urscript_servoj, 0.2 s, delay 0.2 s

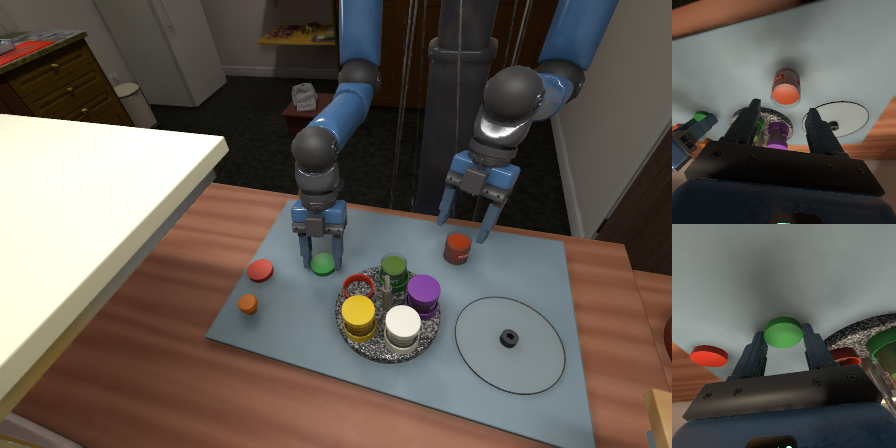R joints -2 7 94 2 -81 -7, 556 -189 28, 33 5 -94, -16 99 0, 51. L joints -22 1 114 0 -95 0, 471 57 100, 31 -13 -94, 37 93 -1, 64. Torso joints 785. Base. Camera 920 16 553, -64 -29 -72, -31 94 -10
servoj([-0.0376, 0.1276, 1.6360, 0.0419, -1.4219, -0.1197]) # right
rq_move(118) # right
servoj([-0.3817, 0.0174, 1.9976, 0.0057, -1.6665, 0.0019]) # left
rq_move(83) # left
set_torso([0.785])
set_base([0.000, 0.000, 0.0000])

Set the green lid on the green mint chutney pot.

servoj([-0.0418, 0.1297, 1.6751, 0.0402, -1.4627, -0.1141]) # right
rq_move(146) # right
set_base([0.000, 0.000, 0.0002])
